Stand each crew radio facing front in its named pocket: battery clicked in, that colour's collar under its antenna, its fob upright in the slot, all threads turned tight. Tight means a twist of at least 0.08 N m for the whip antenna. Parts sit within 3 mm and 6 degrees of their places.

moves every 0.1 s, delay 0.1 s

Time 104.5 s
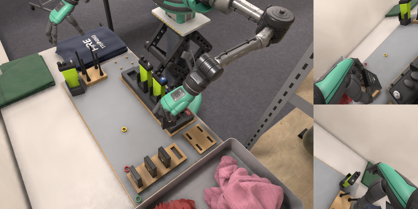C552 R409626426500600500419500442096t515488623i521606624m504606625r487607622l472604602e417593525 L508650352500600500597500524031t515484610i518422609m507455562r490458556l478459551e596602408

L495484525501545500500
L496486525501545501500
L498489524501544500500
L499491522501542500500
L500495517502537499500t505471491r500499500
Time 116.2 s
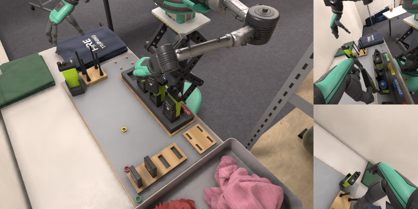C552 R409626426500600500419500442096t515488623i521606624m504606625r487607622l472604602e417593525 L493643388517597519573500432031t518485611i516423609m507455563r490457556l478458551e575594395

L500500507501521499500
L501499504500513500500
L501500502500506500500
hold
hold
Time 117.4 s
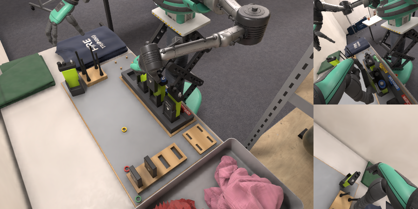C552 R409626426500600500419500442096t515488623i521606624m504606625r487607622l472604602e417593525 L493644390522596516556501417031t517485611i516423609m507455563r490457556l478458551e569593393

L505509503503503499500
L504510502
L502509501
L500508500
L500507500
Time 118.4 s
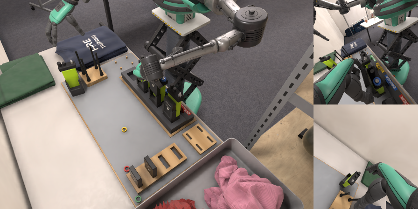C552 R409626426500600500419500442096t515488623i521606624m504606625r487607622l472604602e417593525 L495651391523596517554502416031t517485611i516423609m507455563r490457556l478458551e569594393

L500500500
L500504500
L500510500
L501517500
L501521501499500501500
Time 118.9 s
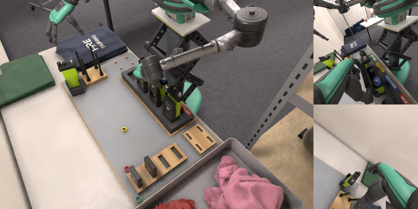C552 R409626426500600500419500442096t515488623i521606624m504606625r487607622l472604602e417593525 L495654391523596517554502416031t517485611i516423609m507455563r490457556l478458551e569595393

L500519501
L501516500
L501516500
L501519500
L501517500
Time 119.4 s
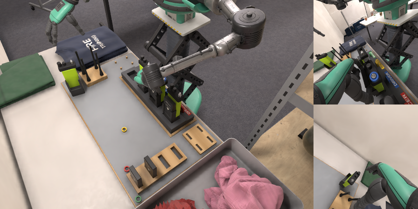C552 R409626427500600499419500442096t515488623i521606624m504606625r487607622l472604602e417593525 L495661392522596516553502416032t517485611i516423608m507455563r490457556l478458551e568596393

L501514499t500470492
Lt501470490i504525491
hold
L501511499
hold
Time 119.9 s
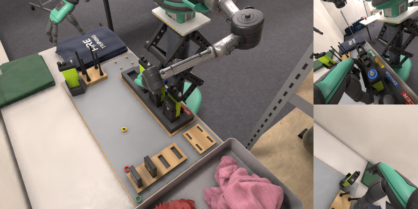C552 R409626427500600499419500442096t515488623i521606624m504606625r487607622l472604602e417593525 L495663391521596516553502415032t518485609i516423607m507455563r490457556l478458551e567597393

L502510500
Lt500478495i503520495
L501505500t500492499i501507499
L501500500t500501501i500500501
L501499500500500500500t500501502i500499500
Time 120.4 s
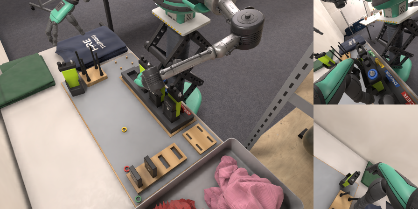C552 R409626427500600499419500442096t515488623i521606624m504606625r487607622l472604602e417593525 L495663392522596516553502415033t518486609i516423607m507455563r490457556l478458551e568597393

Lt499501503i499498502
Lt498501504i499498503
L500499500t498505508i499494510m500501502r500501501l500501501
L500492500t499508512i500495513m500501506r500503503l500500503
L499485500t499504507m500502507r500502506l500501504
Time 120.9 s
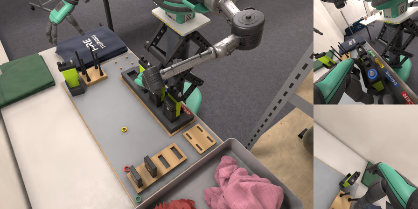C552 R409626426500600500419500442096t515488623i521606624m504606625r487607622l472604602e417593525 L495663391522596516553502415041t516491617i515416615m507456564r490458556l478458551e568597393

L499481498500497500500t498502502i500497504m500501507l501502506
L498480495500493500500t497500499i500498501m500500505r500500503
L494484486500484500500t500501499m500499504r500500502l501500502e506493501
L489489476500474499500r500500502l500500502e506495502
L486492466500466499500t500501500r500500502
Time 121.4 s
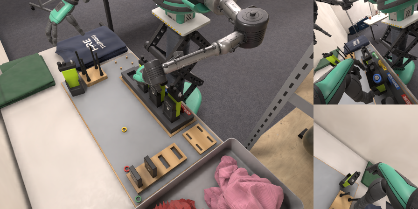C552 R409626426500600499419500442096t515488623i521606624m504606625r487607622l472604602e417593525 L493654387519596519566502425046t515495621i515412622m507456573r490460563l478460558e571594394

L486494461500461500500t499500500r500500502
L486495459499458500500r500500502l501501501
L488496458499457500500
L490496458499458500500t499500500
L492497458499458500500
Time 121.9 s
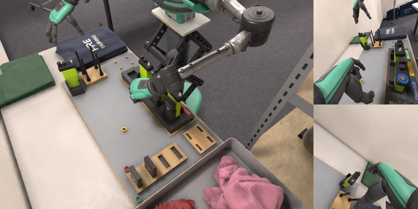C552 R409626426500600500419500442096t515488623i521606624m504606625r487607622l472604602e417593525 L486651367503596527599501487046t514495621i515412622m507456574r490460566l479461560e576595396

L495499458499458500500
L499500458499457500500
L503501458499457500500
L506503459499458500500
L508506460500458500500
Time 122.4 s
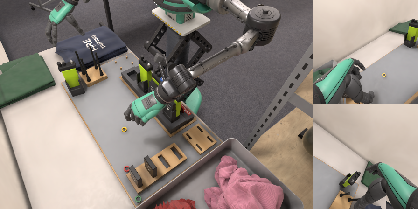C552 R409626426500600500419500442096t515488623i521606624m504606625r487607622l472604602e417593525 L485651345484596521581500558046t513495621i515412622m507456574r490460566l479461560e581596398

L510508460500457499500
L511512460499457499500
L512517462499458499500e486497493
L511523466500458499500e478496491
L508525470499457499500e469497489
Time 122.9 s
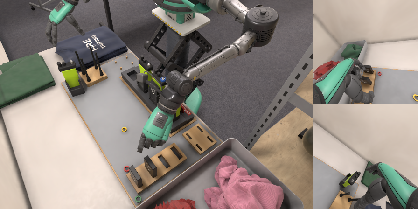C552 R409626426500600500419500442096t515488623i521606624m504606625r487607622l472604602e417592525 L490658325474596506520499598046t513495621i515412622m507456574r490460566l479461560e575595395

L505525478499458499500
L502522486499461499500
L501516493500467499500
L501510498500473499500
L501505500500481499500
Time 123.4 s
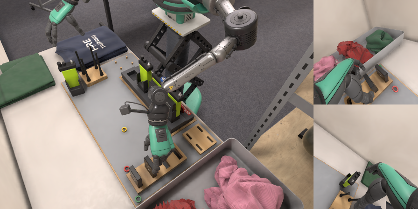C552 R409626426500600500419500442096t515488623i521606624m504606625r487607622l472604602e417593525 L493668315477597489455500589046t513495621i515412622m507456574r490460566l479461560e559596391

L500502501500488499500
L500501500500494500500
L500500500500498500500
hold
hold
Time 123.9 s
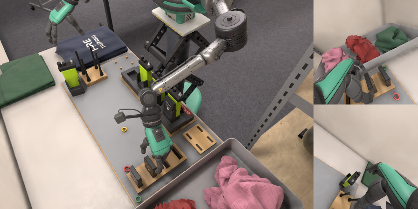C552 R409626426500600500419500442096t515488623i521606624m504606625r487607622l472604602e417593525 L493669315479597485442500581046t513495621i515412622m507456574r490460566l479461560e555596390

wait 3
L500503500
L501507500t502498498i500503496
L501513500t502494492i500505493
L500516500t501494491i500504492
L500513500t500495492i500504493
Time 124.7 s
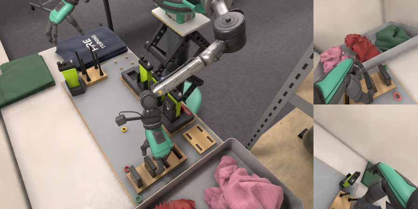C552 R409626426500600500419500442096t515488623i521606624m504606625r487607622l472604602e417593525 L493673315479597485442500581038t515489615i515417616m507456574r490460566l479461560e554598390

L500508500t501495493i501504493e496499500
L500504500t501497497i501504494
L500502500t500500501i500500499
Lt500490500i501511500m500500499r500500499l500500499
Lt501478496i503521496m500500497r500500497l500500497
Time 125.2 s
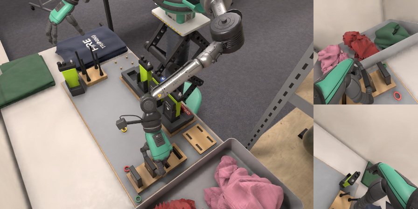C552 R409626426500600500419500442096t515488623i521606624m504606625r487607622l472604602e417593525 L493676315479597485442500581033t516486611i516421610m507456574r490460566l479461560e553598390

Lt503469491i505528490l501500497
Lm500500497r500500497
Lt503471490i504527488m500500497r500500497l501499497
L500499500m500500497
L500492500m500500497r500500497l500500498
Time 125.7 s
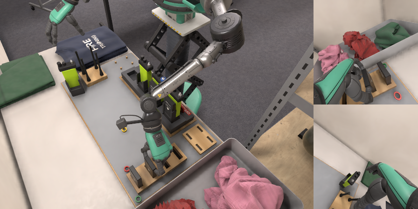C552 R409626426500600500419500442096t515488623i521606624m504606625r487607622l472604602e417593525 L493676315479597485442500581030t516484610i517422610m507456569r490460561l479460555e553598390

L500484500500501500500m500500497r500499497l500500498
L500479500500505500500
L500478503500511500500m500500497r500499498l500499498
L498481511500522500500
L497485521500532500500
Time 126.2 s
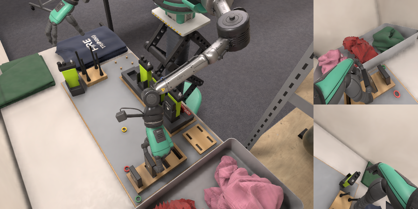C552 R409626426500600500419500442096t515488623i521606624m504606625r487607622l472604602e417593525 L493667317478597489456500590030t516484610i516422610m507456564r490459557l479460552e560596391

L495487531499540501500i504527489m500499498r500499499l500499499
L493486538499543501500
L492485544500544501500
L491484548500545500500r499499499l500499499
L490484552500545500500
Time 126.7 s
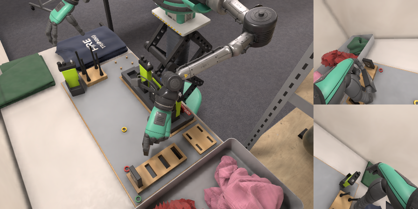C552 R409626426500600500419500442096t515488623i521606624m504606625r487607622l472604602e417593525 L489661337476597507529500596031t516484610i516422610m507455562r490458556l478458551e581597398

L489484555500545500500
L489483558501545501500
L489482560501545501500
L489482562501545500500
L489482564501545500500
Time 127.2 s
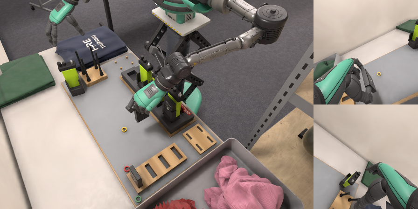C552 R409626426500600500419500442096t515488623i521606624m504606625r487607622l472604602e417593525 L483653367488597522588500547031t516484610i516422610m507455562r490458556l478458551e587597401

L490482564501545500500
L491483563502545500500
L493485559502545499500
Re500500499 L494487555501545499500e470489486
L495490547501544500500
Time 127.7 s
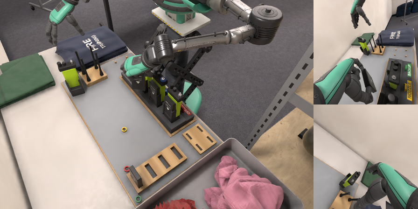C552 R409626426500600500419500442096t515488623i521606624m504606625r487607622l472604602e417593525 L479645398508597524595499470031t516484610i516422610m507455562r490458556l478458551e578595397

L496492538501541500500
L499497528502536499500
L499499518501529499500
L500500509501520500500
L500500505501513500500
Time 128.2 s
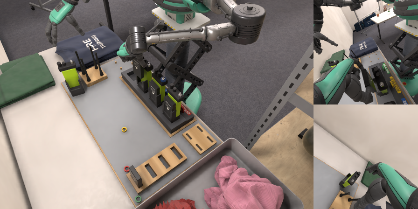C552 R409626426500600500419500442096t515488623i521606624m504606625r487607622l472604602e417593525 L478643410520597516563500422031t516484610i516422610m507455562r490458556l478458551e563591392

hold
L500499501500502500500
hold
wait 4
L503502501500499499500
L505505501501498497500
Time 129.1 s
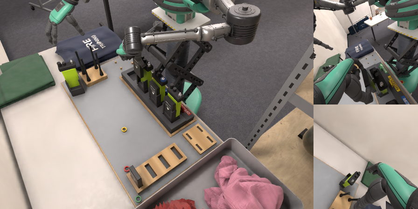C552 R409626426500600500419500442096t515488623i521606624m504606625r487607622l472604602e417593525 L478644411521596515559500419031t516484610i516422610m507455562r490458556l478458551e562591391

L506508502
L505508502501499498500t504472490r500499500e502499500
L503509501e500498500
L501508500
L500508500
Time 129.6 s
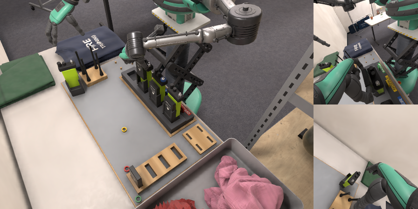C552 R409626426500600500419500442096t515488623i521606624m504606625r487607622l472604602e417593525 L481648411524596517560499420031t517484610i516422610m507455562r490457556l478458551e563591392

L500506501500499501500
L501504501
L501501500
hold
hold
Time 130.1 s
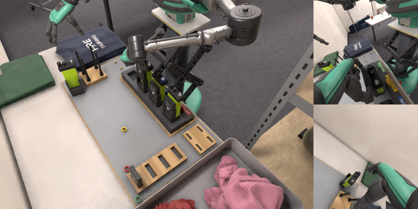C552 R409626426500600500419500442096t515488623i521606624m504606625r487607622l472604602e417593525 L481650411523596518561500421031t517484610i516422610m507455562r490457556l478458551e563592392

L500504500
L501510500499500500500
L501517501
L501520501499500501500
L500519501
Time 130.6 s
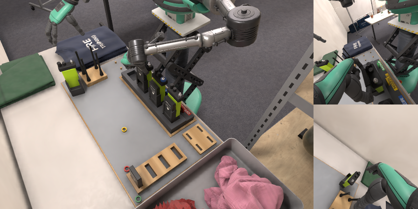C552 R409626426500600500419500442096t515488623i521606624m504606625r487607622l472604602e417593525 L481656411523596517561499421031t517484610i516422610m507455562r490457556l478458551e563593391

L501517500
L501517500
L501520500
L501518500t501472492
L501514500
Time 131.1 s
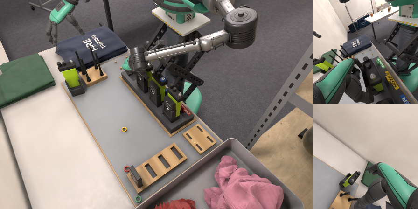C552 R409626427500600499419500442096t515488623i521606624m504606625r487607622l472604602e417593525 L480663411522596516561499421031t518485609i517423609m507455562r490457556l478458551e562595391

hold
L501511500
hold
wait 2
R500501498500500499500
R503503496499499497500
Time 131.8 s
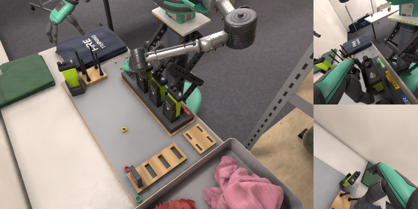C552 R409626427500600499419500442096t515488623i521606624m504606625r487607622l472604602e417593525 L480663412521596516561500421032t518485608i517423609m507455562r490457556l478458551e561595391

R508506494497498494500
R513508491495497491500e499504503
R518510489494496487500e499504504
R523510487492495484500e499506503
R528510485490495480500e498511505
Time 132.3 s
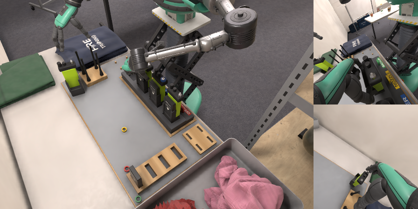C552 R418630422519598491423509437096t515488623i521606624m504606625r487607622l472604602e417596526 L480663412521596516561500421032t518485608i517423609m507455562r490457556l478458551e561595391

R532507483487495477500e498513506
R535503483486496474500e498515507
R537496482484497470500e498514509
R538490482482499466500e499519507
R534481483481501463500e499519509
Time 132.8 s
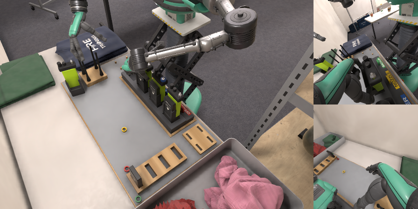C552 R439629413563572471437526427096t515488623i521606624m504606625r487607622l472604602e416603529 L480663412521596516561500421032t518485608i517423609m507455562r490457556l478458551e561595391

R527473484480504461500e500521510
R518466486480507458500e500521512
R505461488480511454500e501522513
R488459490480515452500e501521514
R470461494481519450500e503523514
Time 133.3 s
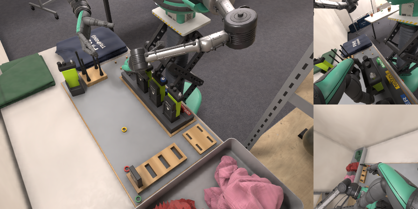C552 R447608406585498447453543423096t515488623i521606624m504606625r487607622l472604602e416613534 L480663412521596516561500421032t518485608i517423609m507455562r490457556l478458551e561595391

R452468499483522449500e504525515
R436481504486526447500e505525516
R422499511489529446500e506524516
R414519518492532445500e507523517
R413538525496533445500e507521516
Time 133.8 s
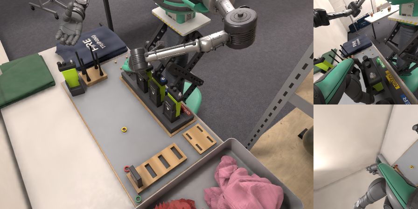C552 R411599409515431430469564430096t515488623i521606624m504606625r487607622l472604602e418625543 L480663412521596516561500421032t518485608i517423609m507455562r490457556l478458551e561595391

R427553524501530446500e506516511
R451552515502522448500e504508501
R475548504502516450500
R491545496502512451500
R502539487501511450500
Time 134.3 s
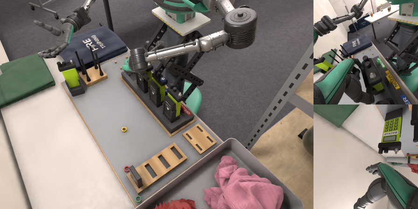C552 R385625415434461436513578439096t515488623i521606624m504606625r487607622l472604602e420629543 L480663412521596516561500421032t518485608i517423609m507455562r490457556l478458551e561595391

R514525472496510446500e503490463
R529512457492509442500e506485452
R544503451492509441500e511482447
R552500455496509443500e514481450
R542500470501510449500e512478460
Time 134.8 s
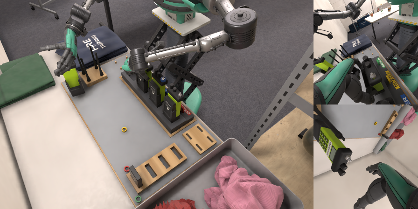C552 R402635397422535449561531427096t515488623i521606624m504606625r487607622l472604602e425622520 L480663412521596516561500421032t518485608i517423609m507455562r490457556l478458551e561595391

R515505493508512458500e505476475
R489505513514514466500e499474487
R479503524516514470500e496474493
R482497526514513472500e496475496
R487491524512511474500e497476497
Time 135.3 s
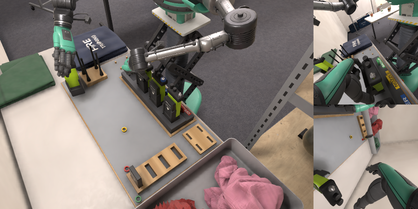C552 R403638404451584478555511417096t515488623i521606624m504606625r487607622l472604602e425609512 L480663412521596516561500421032t518485608i517423609m507455562r490457556l478458551e561595391

R492487522510510476500e498477497
R497485519508508478500e498480498
R499482516506506480500e499481498
R500483514505505483500e499485498
R500483511504504485500e501486498
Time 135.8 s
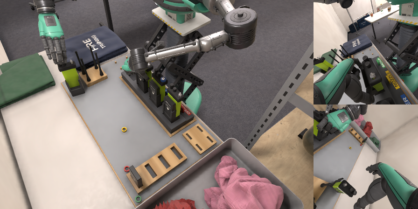C552 R403629414484599496547503412096t515488623i521606624m504606625r487607622l472604602e424599511 L480663412521596516561500421032t518485608i517423609m507455562r490457556l478458551e561595391

R500486509503503488500e500489498
R501487507502502491500
R500492505502501494500
R500495502501500496500
hold
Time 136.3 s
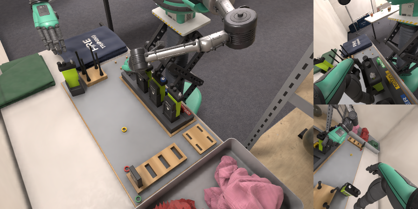C552 R404624418499600500544500410096t515488623i521606624m504606625r487607622l472604602e425596511 L480663412521596516561500421032t518485608i517423609m507455562r490457556l478458551e561595391

R499501499
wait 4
R499501498
R498502498
hold
hold
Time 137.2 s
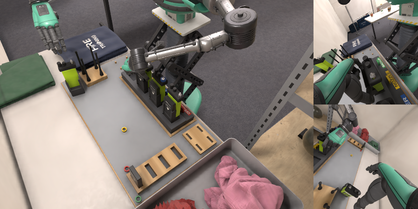C552 R404624418500600500545500410096t515488623i521606624m504606625r487607622l472604602e425596511 L480663412521596516561500421032t518485608i517423609m507455562r490457556l478458551e561595391

hold
R499506498t500505501i500495501m500495500r500495500l500497502 L501505500500500499500t499483497i501515496
R499513498t500510501i500490501m500489500r500489500l500492504 L501500500t500498500i500502500
R500521499t500511501i500488501m500488500r500488500l500491504 L500500500t500501501i500500502
R500526500t500513500i500488500m500488500r500488500l501492504 L500500500t500502503i500499504
R500528500t500512500i500489500m500488500r500488500l501494503 Lt499502504i500499505
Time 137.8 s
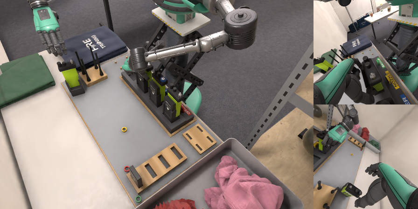C552 R403630418500600500545500410080t515499624i521594626m504595625r488595622l472596606e424600512 L480663412522596516561499421034t519487609i517421610m507455562r490457556l478458551e562595391

R501526500501500499500t500512500i500489500m500488500r500488500l500490502 L500499500t499503505i500499505
R501519500t500502500i500499500m500497500r500494500 L500493500t498506509i500496510m500501504r500501502l500501501
R501513500t500513500i500495500m500498500r500495500l500493500 L500485500t498506509i499494508m500501506r500502506l501503503
R500506500t500501500i500498500m500498500r500498500l500499500 L501477500500497500500i499494505m500500506r500501504l500502504
Rt500503500i500496500m500495500r500497500l500497500 L501471499500492500500t499501502i499496501m500500506r500503504l501502504
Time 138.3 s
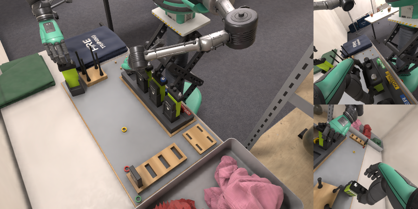C552 R404640417501600501544501410054t515515625i521582626m504584625r488581622l472584609e425604512 L480659411522596516561499421045t516495621i516415622m507456567r490459560l478460553e563594392

Rt500500499i500499500m500498500r500498500 L500466496500481500500m500500505r500502504l501500505
Rt501518497i500491499m500497499 L499463490500471500500m500501504l501500504
Rt500501500i500498500m500498500 L498467481500464500500
L497474471500460500500t499500500r500500502l500500502
L495485461500458500500m500500501
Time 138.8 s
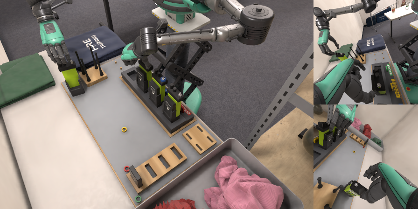C552 R404641417501600501544500410041t515521624i521577625m504579625r488579622l472581609e425604512 L479642406512596524590499456046t515495622i515412623m507457573r490461564l479461558e578594396

L494495452500458500500r500499501
L494503444500458500500
L496508439499458500500t501500500
L500509437499458500500
L503508436499458500500
